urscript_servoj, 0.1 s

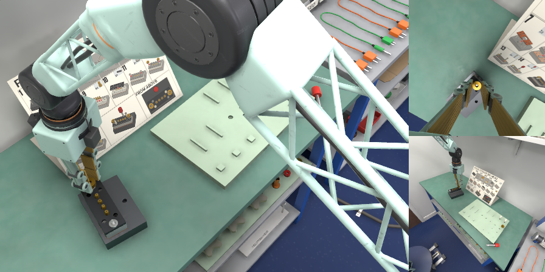R joints -9 50 87 0 43 166, 901 139 106, 0 0 -100, 40 -92 0, 26. Torso joints 148. Camera 294 377 1041, 42 -44 -79, -72 -69 0
servoj([-0.1581, 0.8763, 1.5145, -0.0017, 0.7495, 2.8947])
rq_move(217)
set_torso([0.148])

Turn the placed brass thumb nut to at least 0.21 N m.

servoj([-0.1581, 0.8775, 1.5115, -0.0014, 0.7543, 2.8979])
rq_move(255)
